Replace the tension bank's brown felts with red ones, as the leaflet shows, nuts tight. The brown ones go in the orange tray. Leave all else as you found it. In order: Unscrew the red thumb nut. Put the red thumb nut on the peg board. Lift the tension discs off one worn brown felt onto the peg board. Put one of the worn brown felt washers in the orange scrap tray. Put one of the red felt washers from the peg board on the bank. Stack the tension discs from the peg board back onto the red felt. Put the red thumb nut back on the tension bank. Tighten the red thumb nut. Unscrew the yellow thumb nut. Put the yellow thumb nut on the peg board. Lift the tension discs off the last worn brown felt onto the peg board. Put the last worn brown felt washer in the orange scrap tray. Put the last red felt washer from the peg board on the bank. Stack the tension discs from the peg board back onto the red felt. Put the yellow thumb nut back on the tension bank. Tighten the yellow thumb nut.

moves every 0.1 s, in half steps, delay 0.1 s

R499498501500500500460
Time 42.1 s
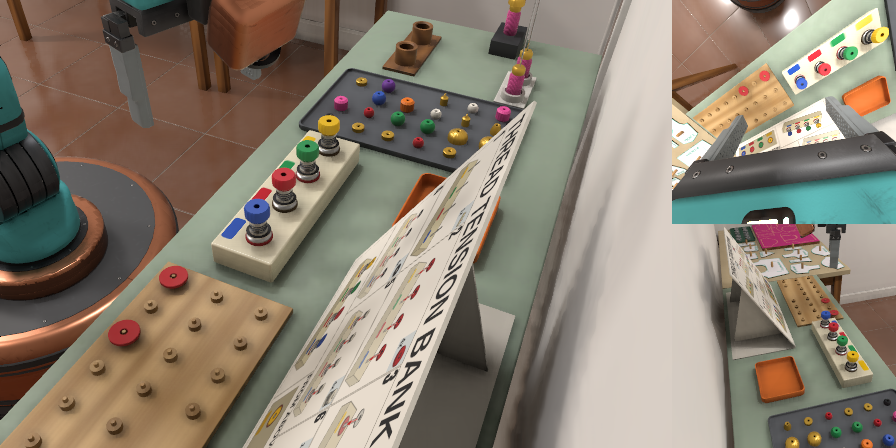C543 R470577373500600500571500571110

R501502504500514500460
R507508510500536500460
R519522524500562500460
R530538539500580500475
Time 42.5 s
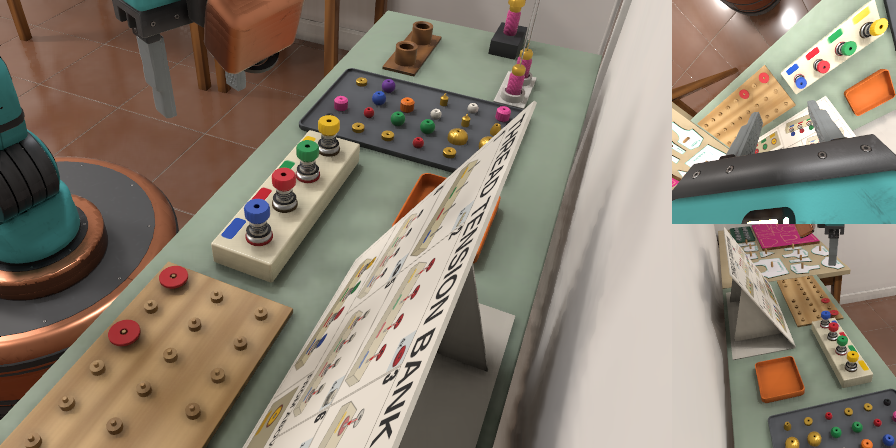C543 R472578374500600500581500558044

R542554555500594500500
R550566563500606500500
R551570564500614500500
R547568559500618500500
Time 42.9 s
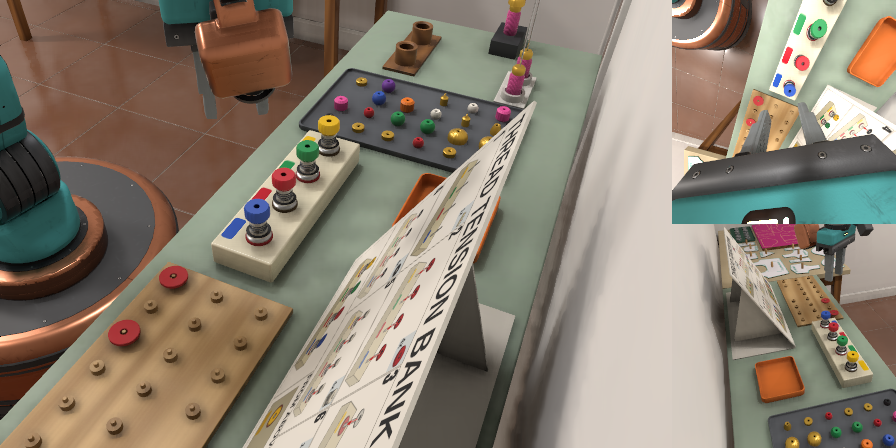C543 R480589384500600500600500503039

R538564551500618500500
R533564544500618498500
R525562532499614498500
R517560523500608500500
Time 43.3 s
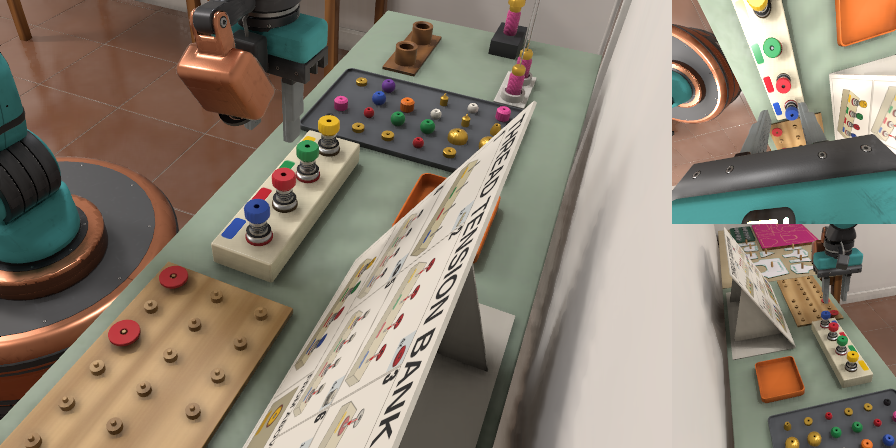C543 R486599391500600500584500445039

R510550513500594500500
R503540508500582500500
R500524503501558498500
R499512502501534498500
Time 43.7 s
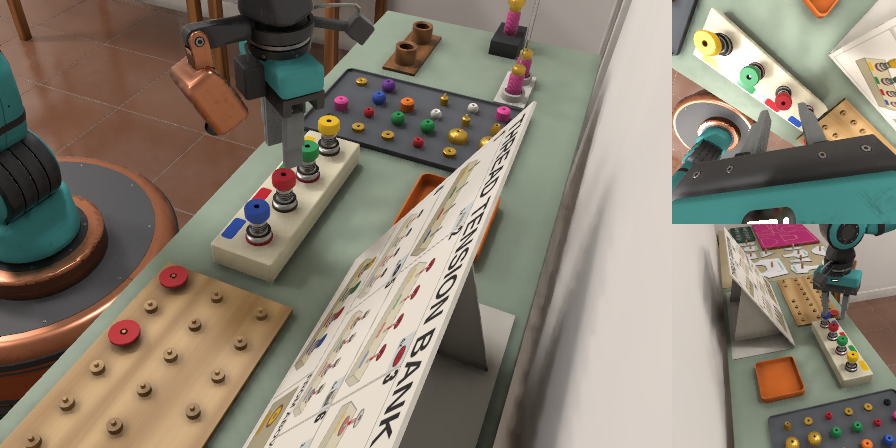C543 R488608393500600500539500408039

R498506499
hold
R497498501
hold
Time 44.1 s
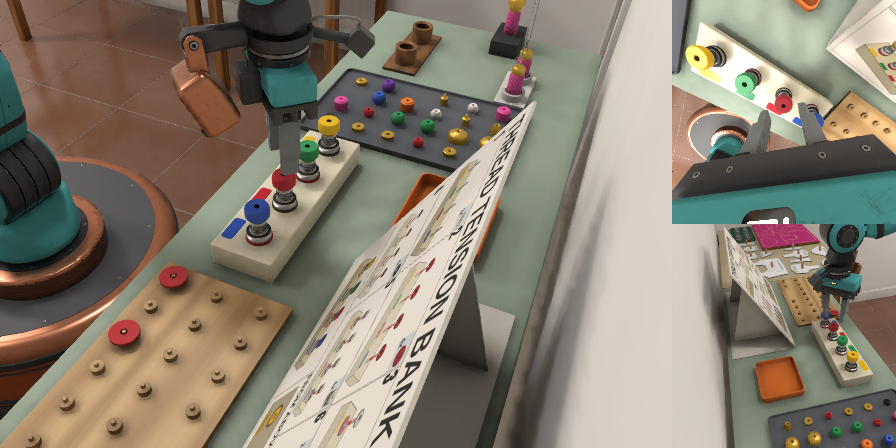C543 R488609393501600500534500406039

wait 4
R496496501
hold
hold
hold
R497500501
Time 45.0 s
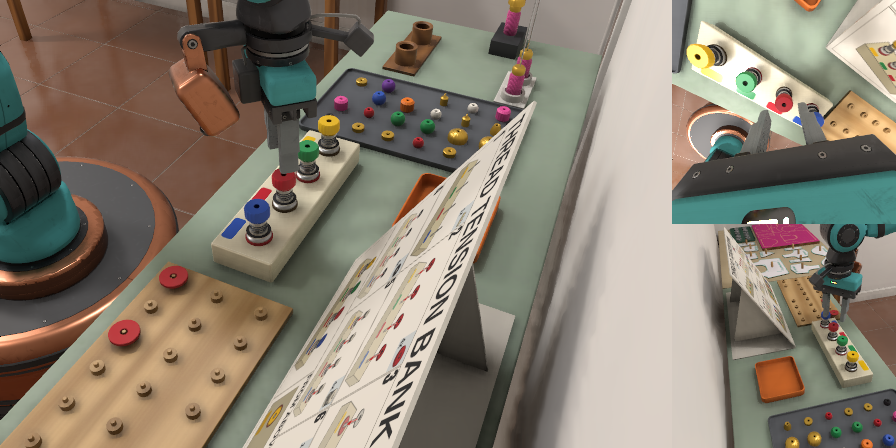C543 R487609393500600500534500406039

R497512501
R496528501
R496540501499500502500
R496542501
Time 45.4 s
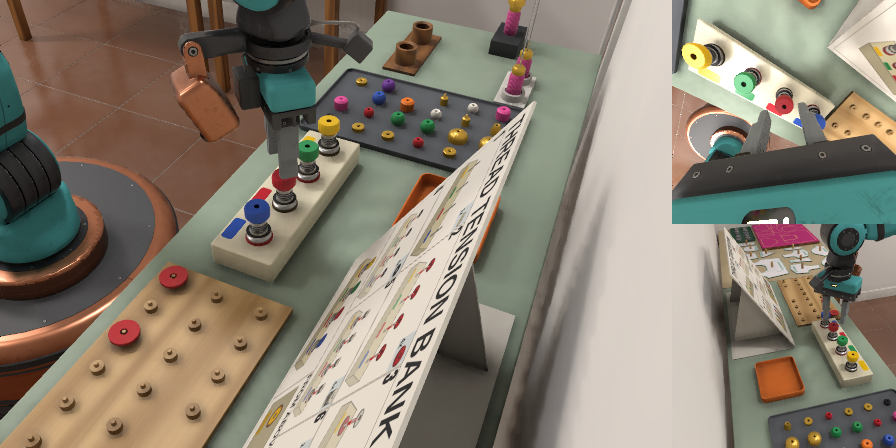C543 R487612393500600500534500406039

R497532501
R497520501
hold
hold
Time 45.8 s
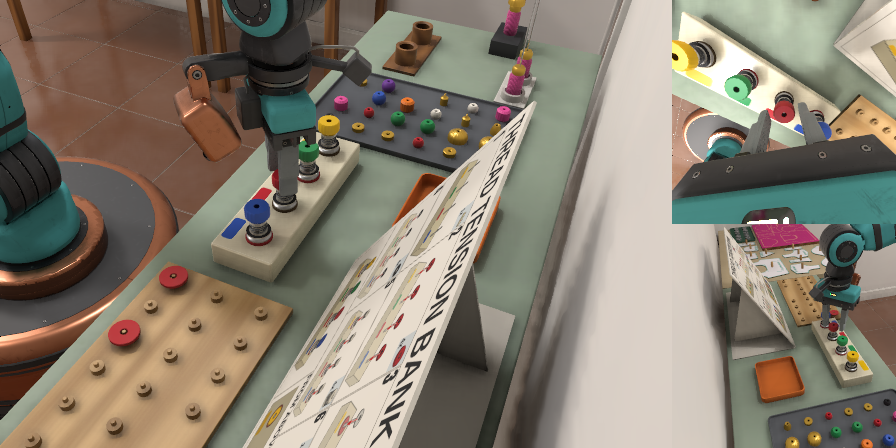C543 R487617393500600500534500406039

hold
R498498499501500498483
hold
hold
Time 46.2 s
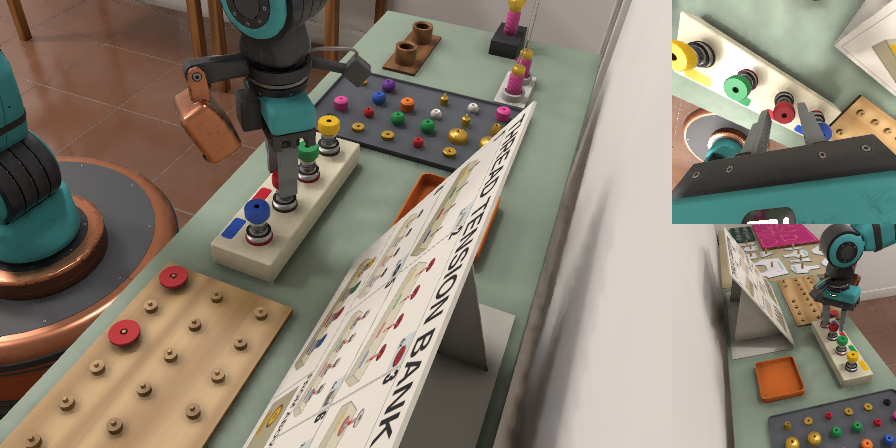C543 R487617393500600500534500406029

hold
hold
R497498501500500500492
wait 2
R497498501500456500500
R497498501500412500500
R497498501500374500500
R497498501500366500500
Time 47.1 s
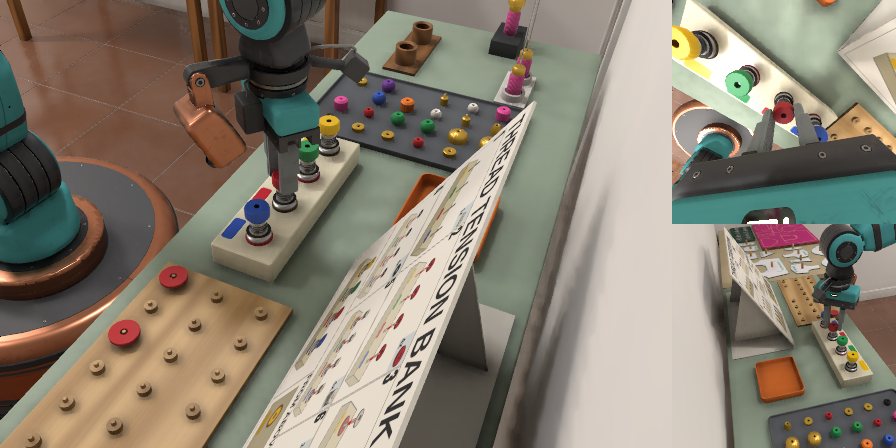C543 R487617393500600500551500414028

R499498501500364500500
R498498501500364500500
R498498501500364500500
R497498503500364500500
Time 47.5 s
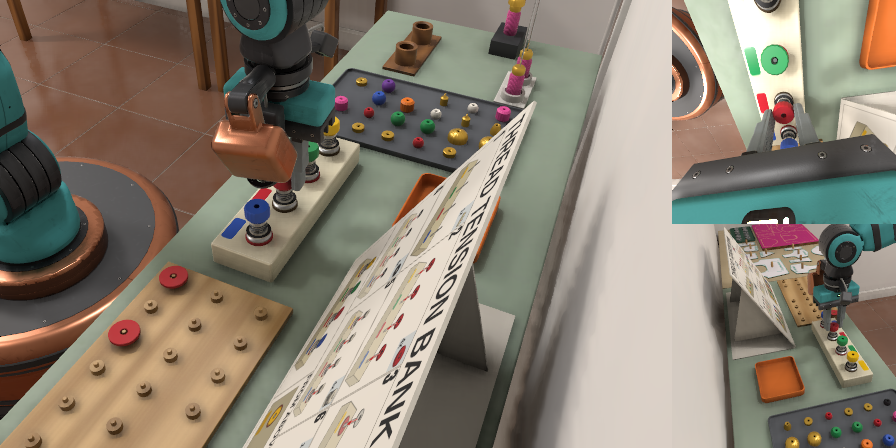C543 R487617393500600500599500485028

R496498502500364500500
R497498504500362500500
R497498503500362500500
R496498502500364500500
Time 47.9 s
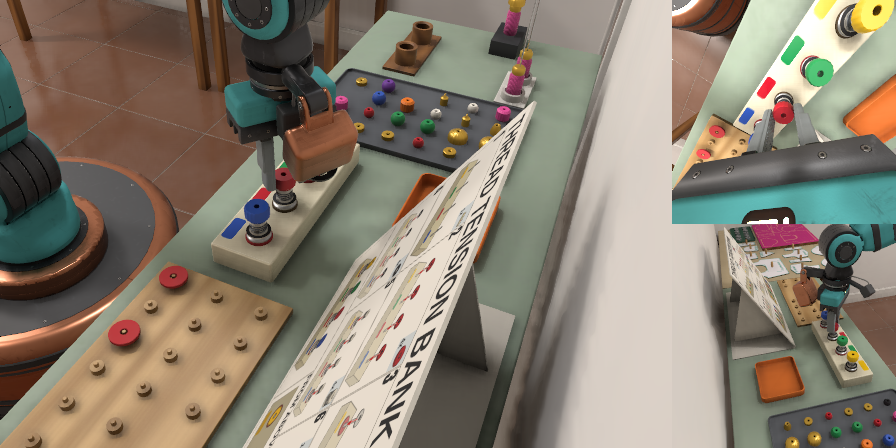C543 R488617393500600500585500552028

R494498503500364500500
R494498502500364500500
R495498502501364502500
R494498501500364502500
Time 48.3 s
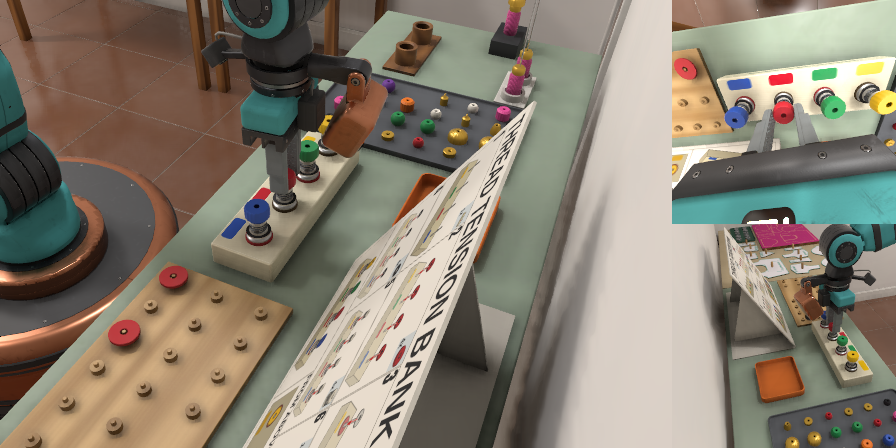C543 R488617393501600499522500597028

R494498502500364502500
R494498501500364500500
R493498502500364500500
R493498500499364502500
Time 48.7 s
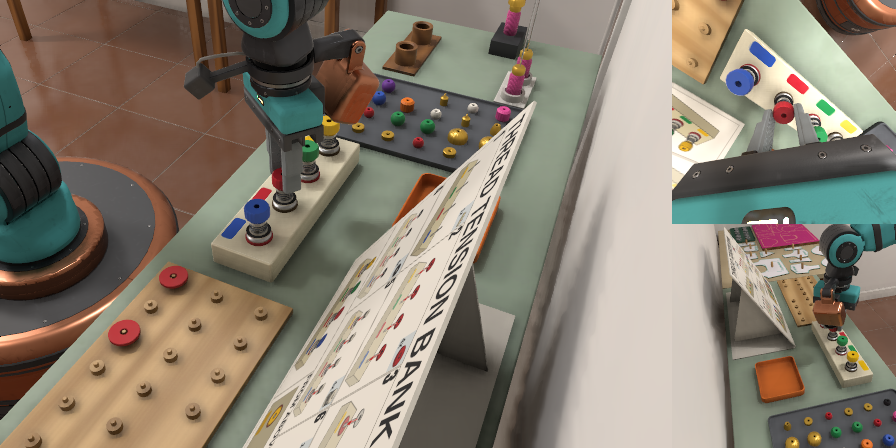C543 R488617393501600500446500584028

R494498500499364501500
R494498499498364501500
R495498498500364500500
R494498499500364500500
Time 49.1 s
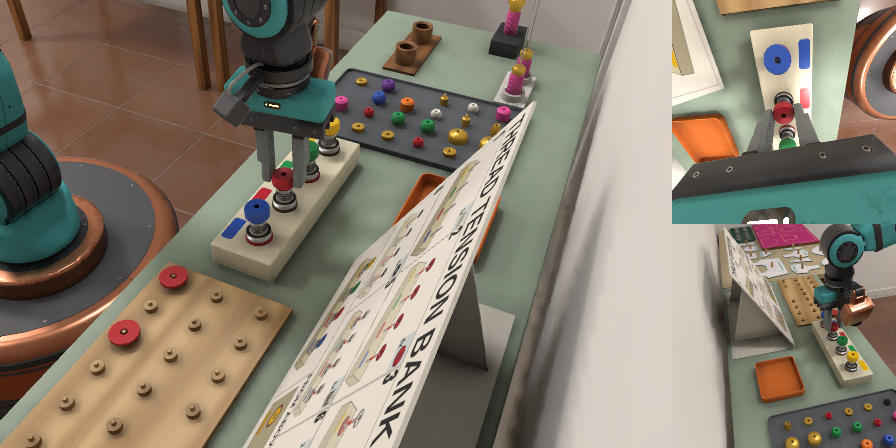C543 R487617394500600500402501521028

R494498498500364500500
R496498499500370500500
R496498498499408502500
R497498498499450502500
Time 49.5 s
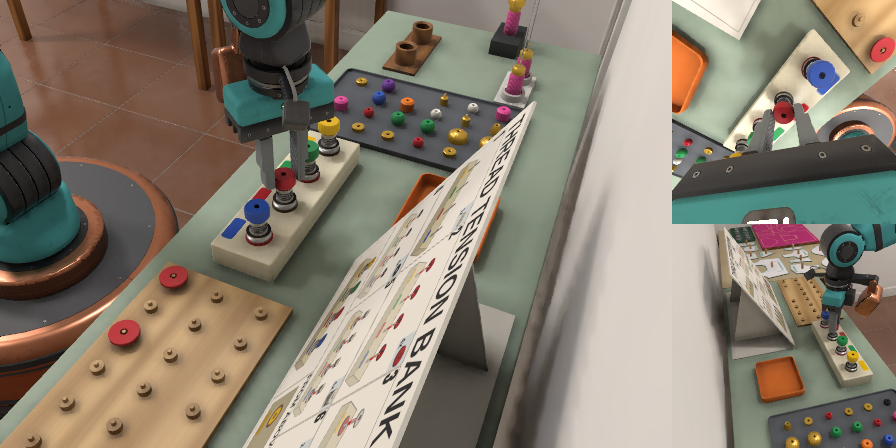C543 R487617393500600500422500438028

hold
hold
hold
R497498500500500500514
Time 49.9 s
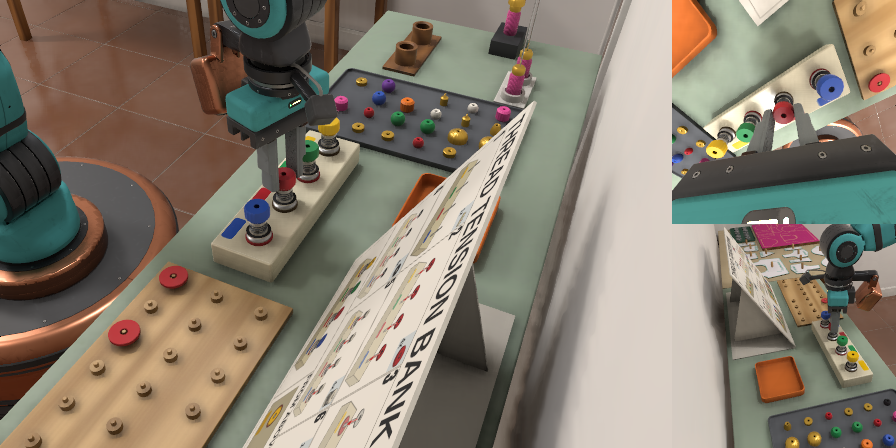C543 R487617393500600500430500428028

R497498500500500500509
hold
hold
R497496500499508501500
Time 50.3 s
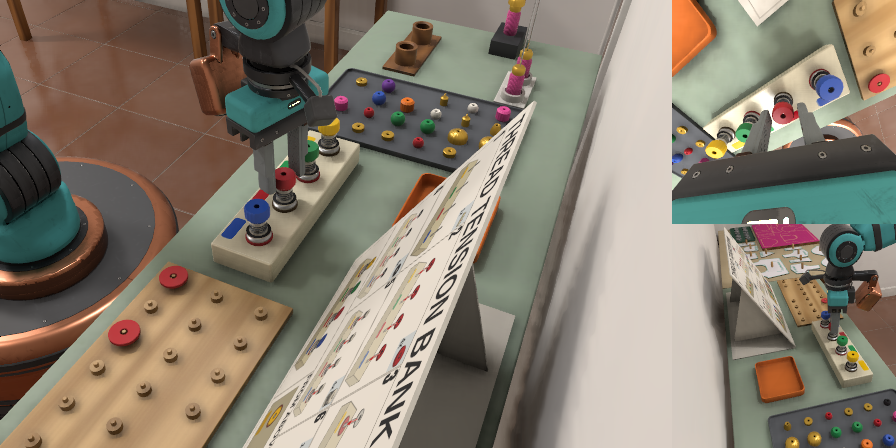C543 R487617393500600501431500428037

R499498499499546501500
R500498500500588500500
R500498500499620499500
R499498502498632499500
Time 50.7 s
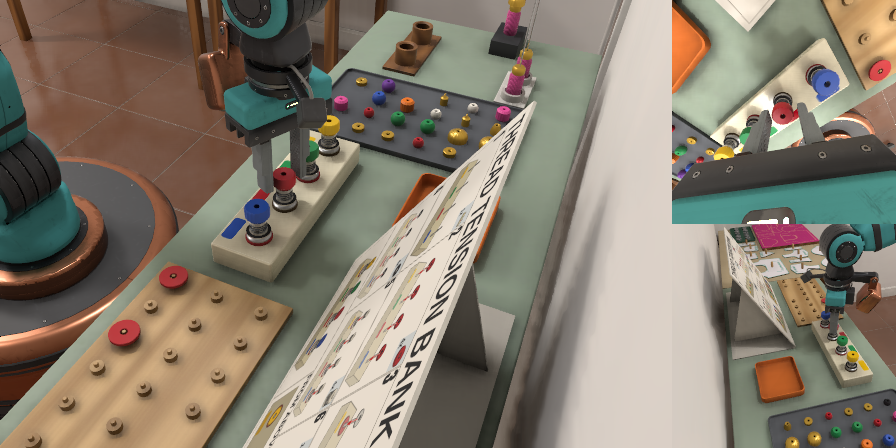C543 R487617393499600500417500444037

R497498501500634500500
R498500500500636500500
R498498500500636500500
R498498500500636498500
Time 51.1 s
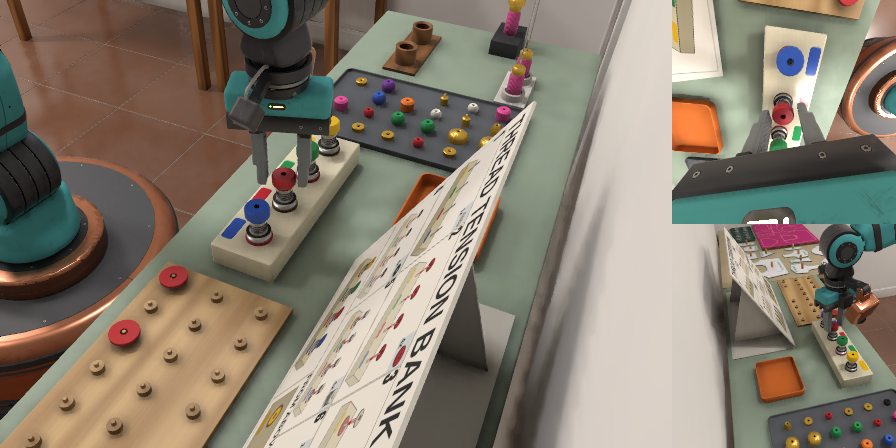C543 R487618393499600500404499529037

R498496501499634498500
R497498499499634498500
R497498500500634500500
R497498501500636500500
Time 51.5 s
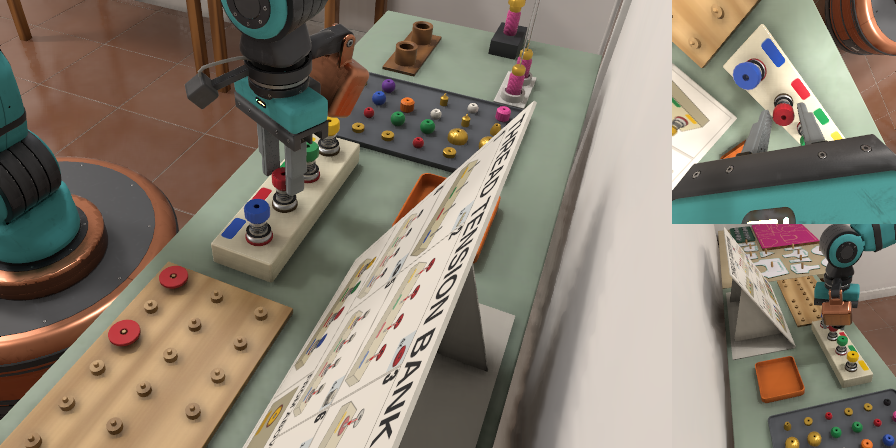C543 R487617393500600500445500583037

R497498501500636500500
R498496502500636500500
R498498502500634500500
R498498500498634500500
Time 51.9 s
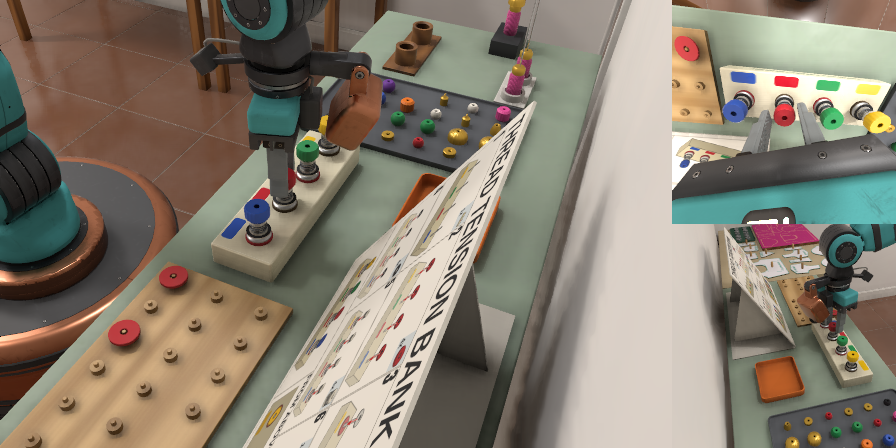C543 R487618393500600500531500595037

R498498501498634501500
R500498500497634499500
R499496501499634499500
R499496502500636500500
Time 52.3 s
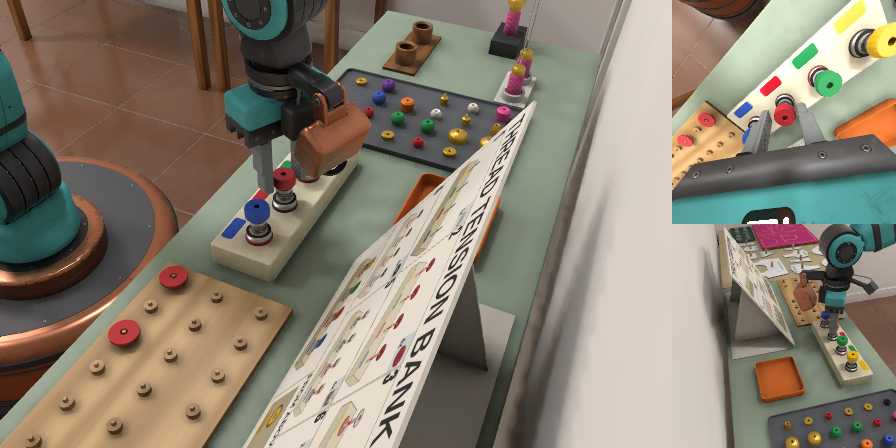C543 R487618393500600500584500554037

R497496501500636500500
R498498500500636500500
R498498500500634500500
R498498500500634500500
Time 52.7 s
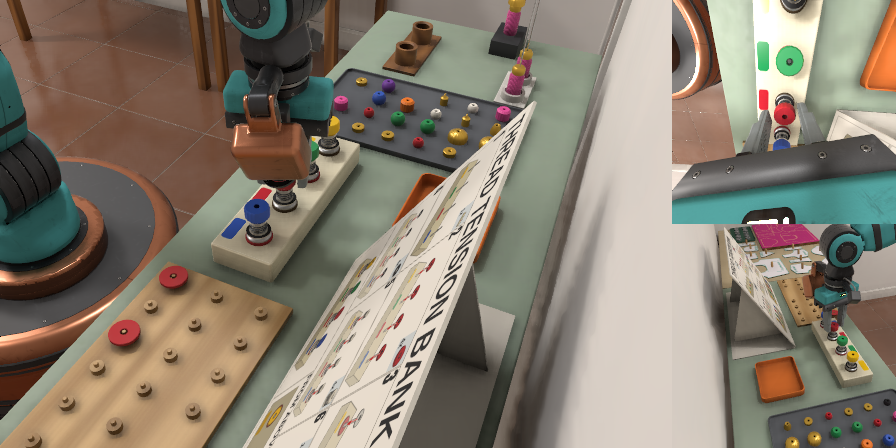C543 R487617393500600500597500477037

R498498501500634500500
R498498501500628500500
R499498501500592500500
hold
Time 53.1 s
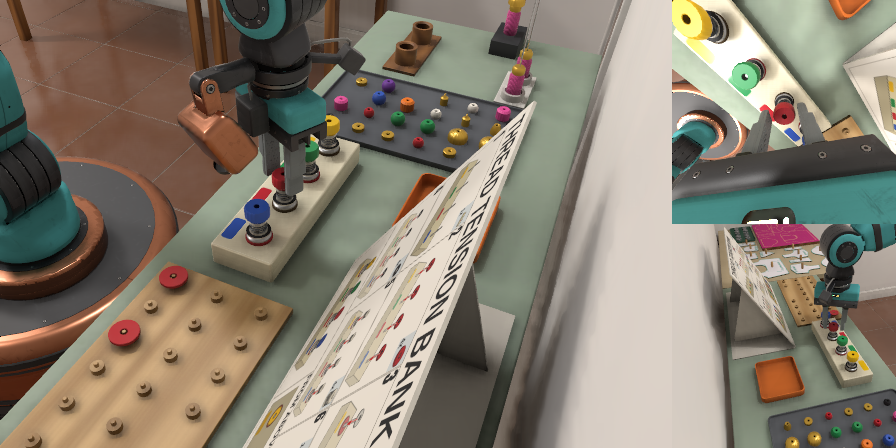C543 R487618393500600500553500415037

hold
R498498499500502500485
hold
hold
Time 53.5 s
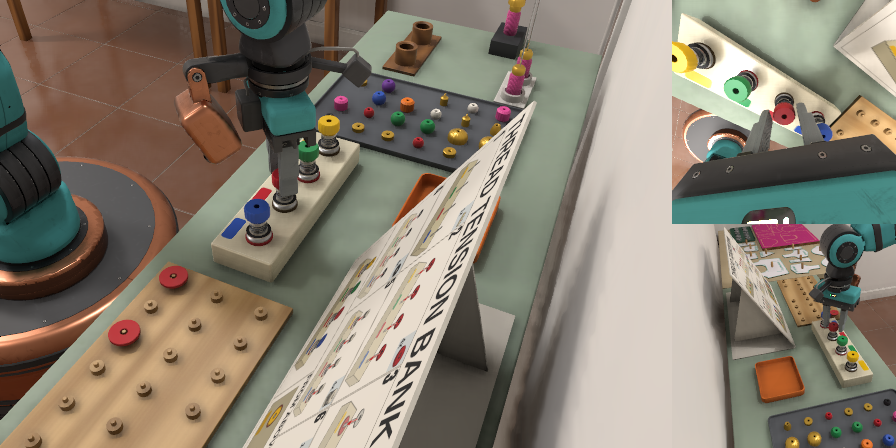C543 R487618393500600500533500406028

hold
R497498501500492500493
R497498501500456500504
R497498501500412500500
R497498501500380500500
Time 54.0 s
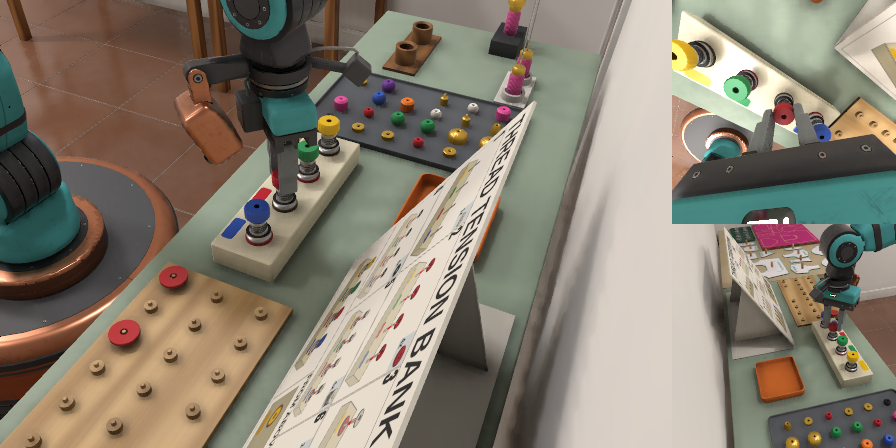C543 R487618393500600500545500410028

R497498501500366500500
R496498502500364500500
R497498502500364500500
R496498502500364500500
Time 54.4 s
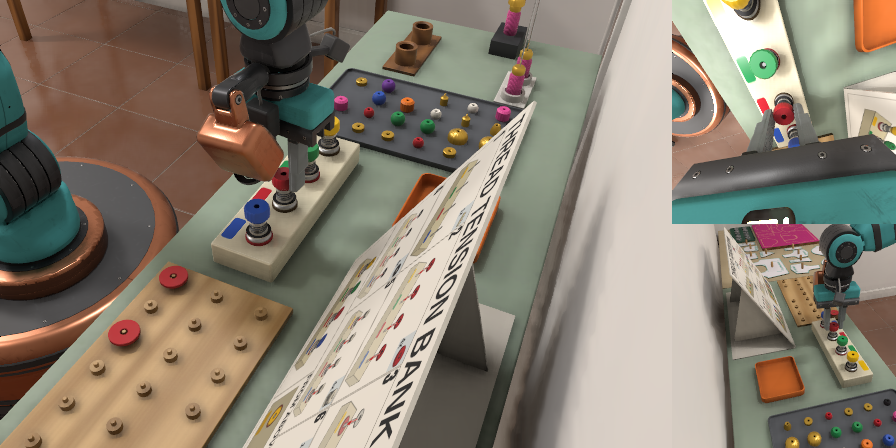C543 R487618393500600500590500457028

R497498503500364500500
R496498502500364500500
R496496501500364500500
R495498502500364500500
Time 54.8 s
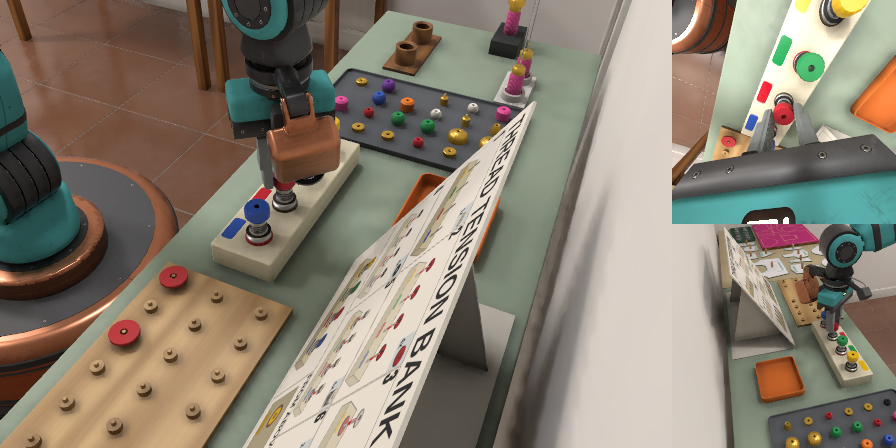C543 R487617393500600500590500543028

R496498502500364500500
R496498502500364500500
R496498501500364500500
R495498502500364500500
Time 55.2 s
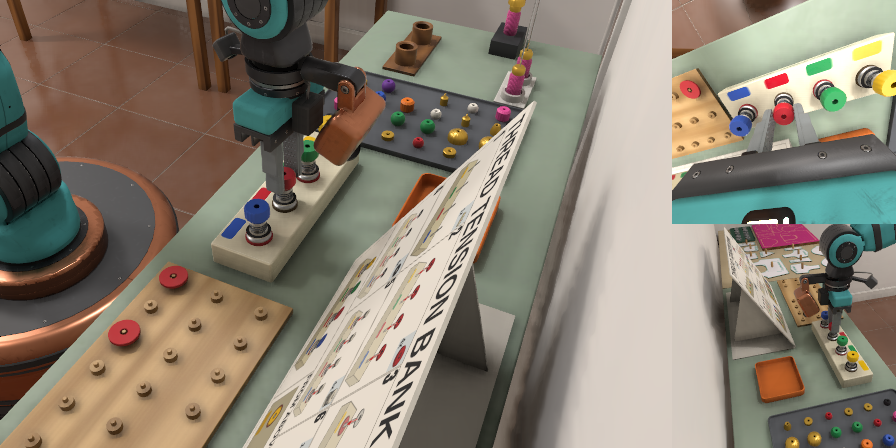C543 R488617393500600500541500591028

R494498501500364500500
R494498500500364502500
R496498501500364502500
R496498500499364502500
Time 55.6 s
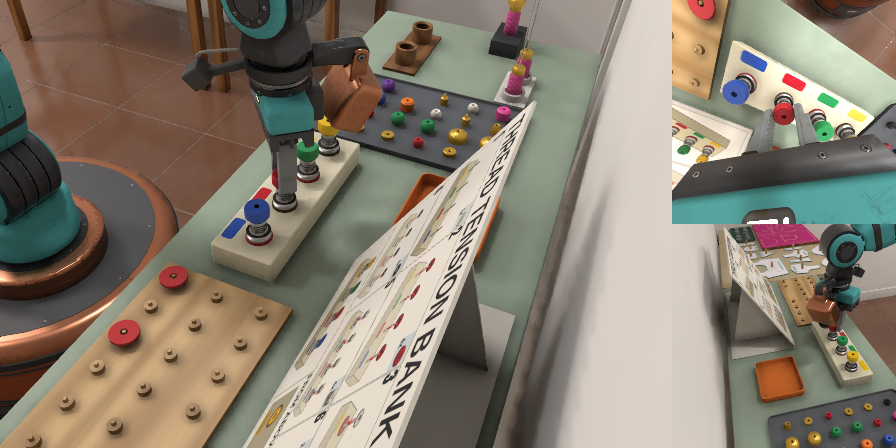C543 R488617393501600500464500593028

R496498500500364500500
R494498500500364500500
R496498501500364500500
R496498500500364500500
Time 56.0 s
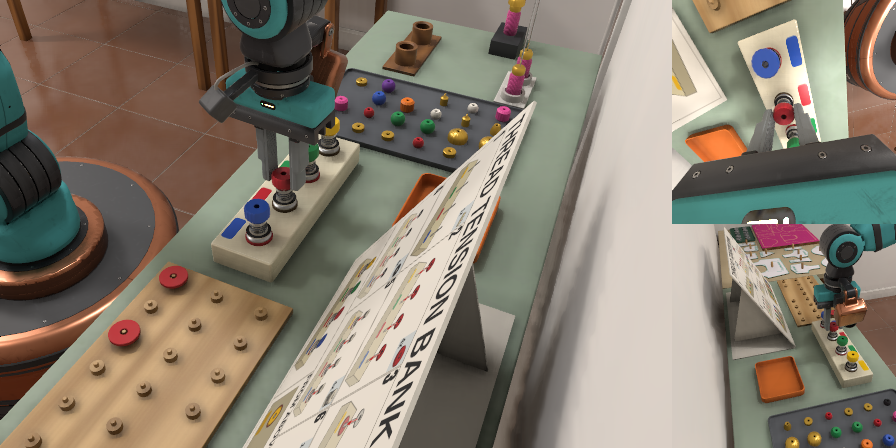C543 R487617393500600500408500540028

R496498499500362500500
R496496500500362500500
R496496499500370500500
R496498500500408500500
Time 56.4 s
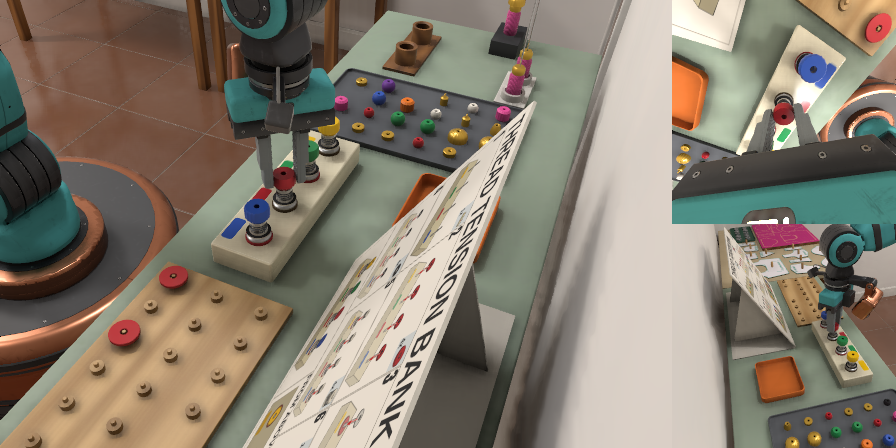C543 R487617393500600500408500462028

hold
R497498500
hold
hold
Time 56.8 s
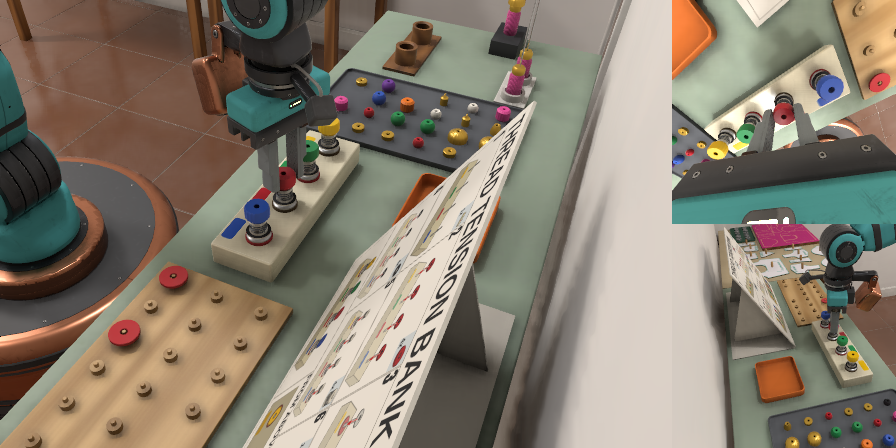C543 R487617393500600500430500429028

R497498500500500500515
R497498500500500500509
hold
hold
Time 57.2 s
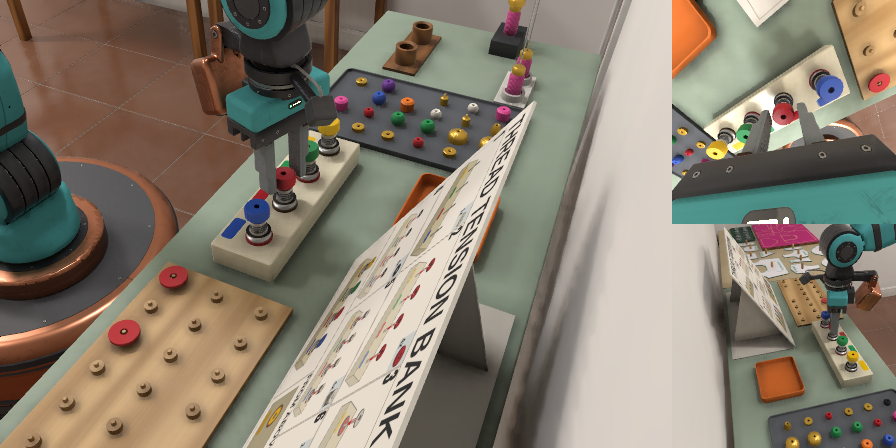C543 R487617393500600500430500429037

R499496501500522500500
R499496501500566500500
R499496501500606500500
R497498500500628500500
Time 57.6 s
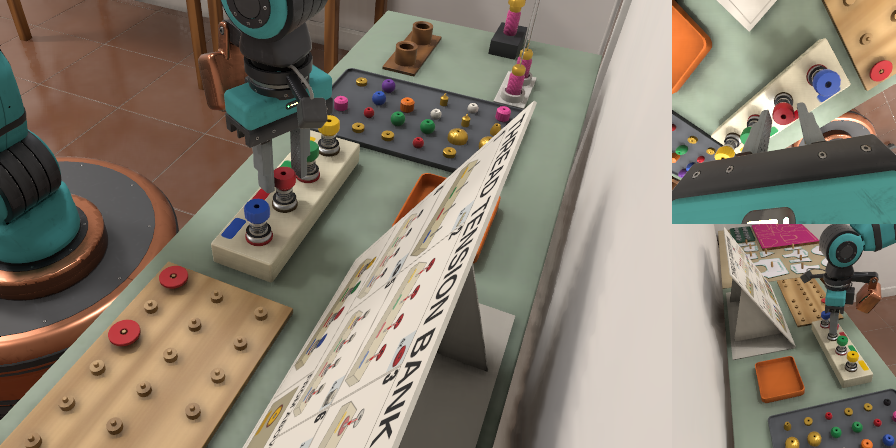C543 R487617393500600500412500452037

R498498499500634500500
R498498499500634500500
R498498500500636500500
R498498500500636500500
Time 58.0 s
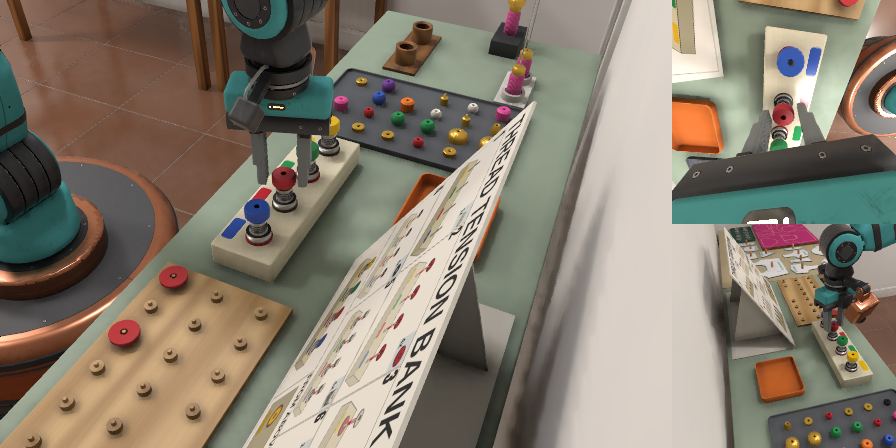C543 R487617393500600500402500519037

R498498501500636500500
R498498501500634500500
R498496501500634500500
R499496502498634499500
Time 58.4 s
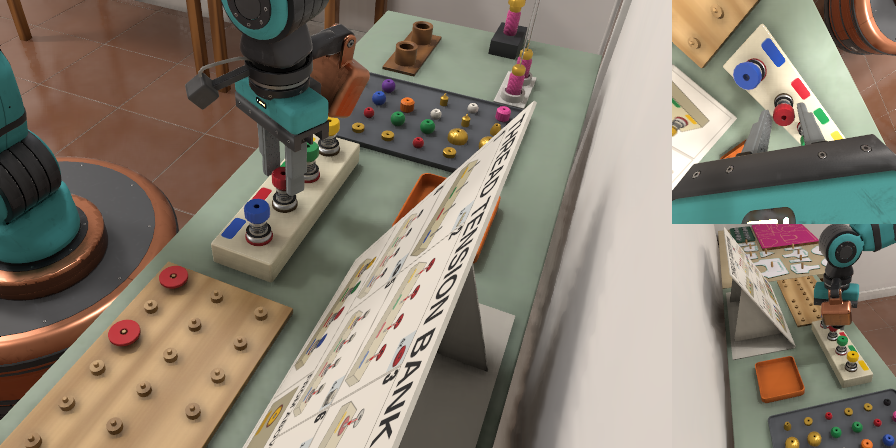C543 R487617393500600500445499583037

R497496501498634499500
R498498501498636499500
R498498500500636500500
R498498500500636500500
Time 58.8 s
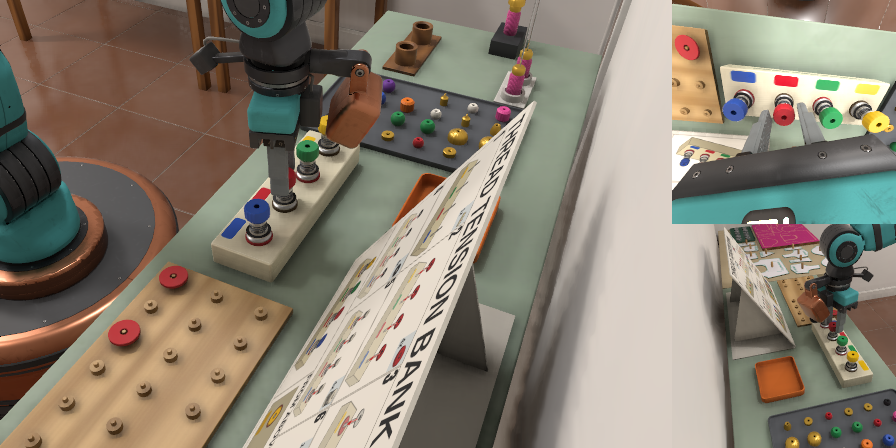C543 R487617393500600500531500595037

R498498501500634500500
R498498501500634500500
R498498501500634500500
R499498502500636500500
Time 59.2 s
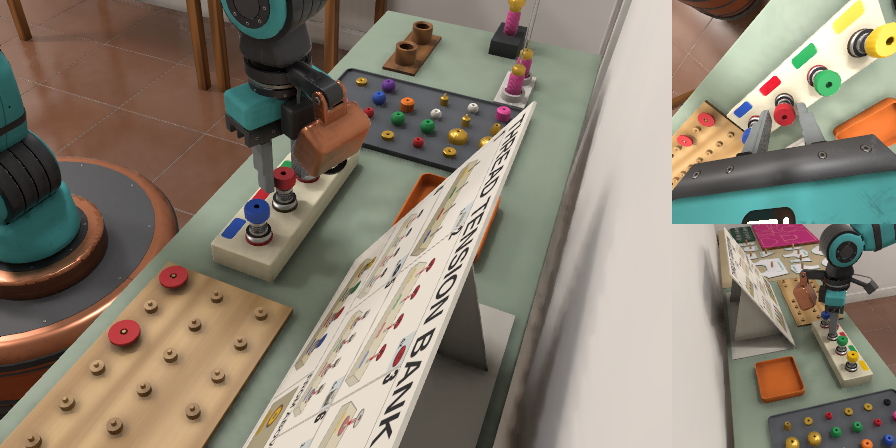C543 R487617393500600500584500554037

R497498501499636502500
R498496501499636502500
R498498500500634500500
R498498500500634500500
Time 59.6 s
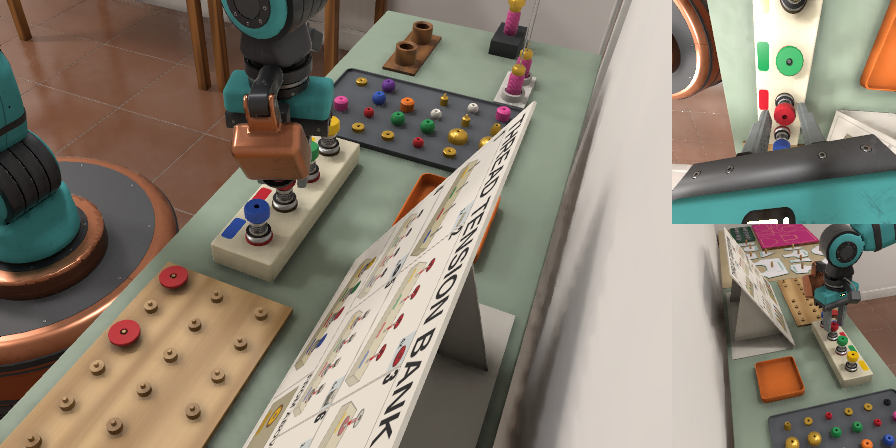C543 R487617393500600500597500477037

R498498501500634500500
R498498501500634500500
R499498501499612501500
R499498502500570500500
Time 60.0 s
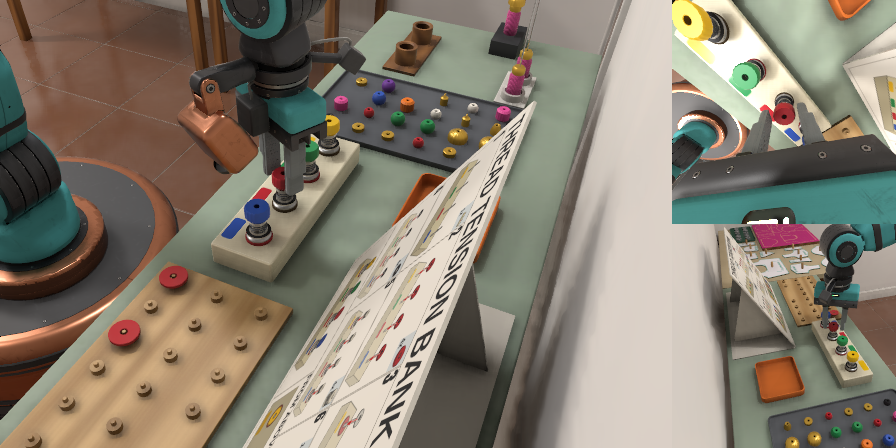C543 R487617393500600500552500415037

hold
hold
R498496499500500500485
hold
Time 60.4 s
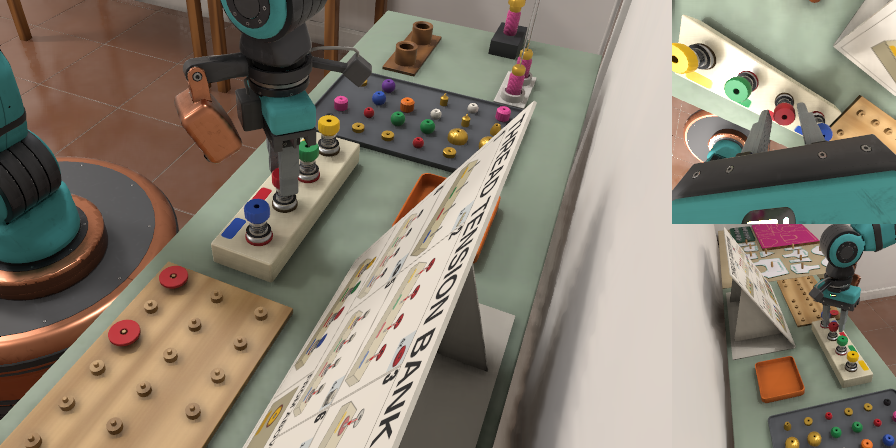C543 R487617393500600500533500406031

hold
hold
R497496501500476500500
R497496501500434500493
R497496501500392500504
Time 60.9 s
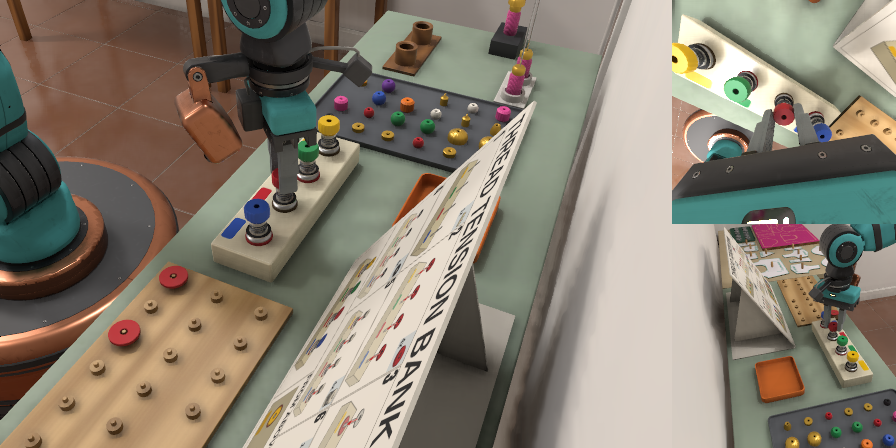C543 R487617393500600500535500406028

R497496501500372500500
R497496500500366500500
R497496500500366500500
R497496502500364500500
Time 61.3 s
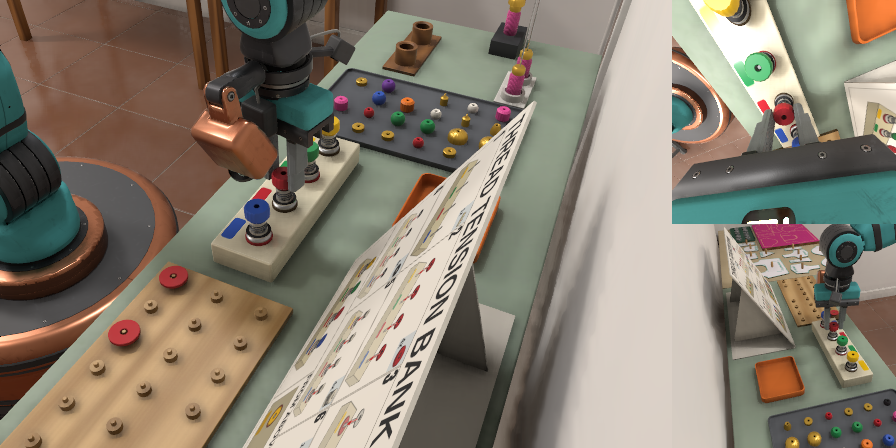C543 R487617393500600500590500457028

R496496501500364500500
R496496501500364500500
R496496502500366500500
R498496501500366500500
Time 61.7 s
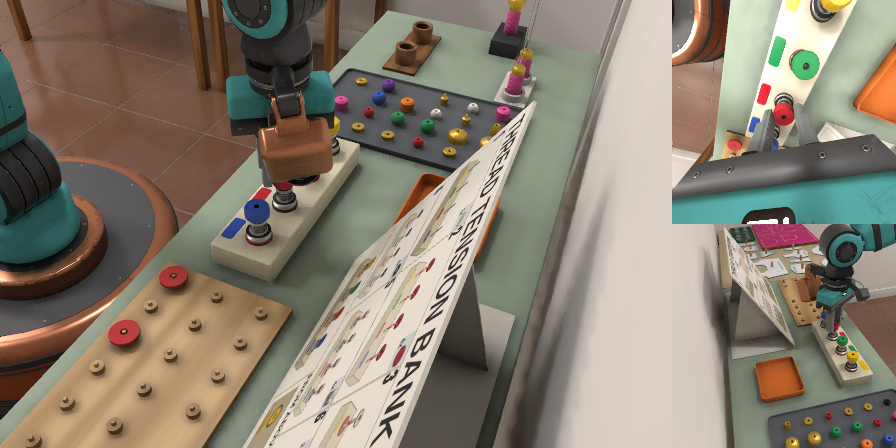C543 R487617393500600500594500535028

R497496501500364500500
R497496500500364500500
R497496500500364500500
R497496502500366500500
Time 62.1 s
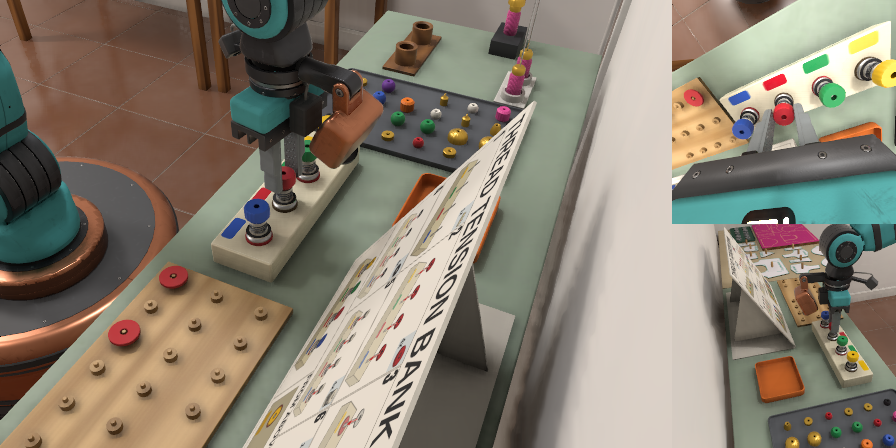C543 R487617393500600500549500587028

R496496501500366500500
R496496500500366500500
R496496502500364500500
R498496501500364500500
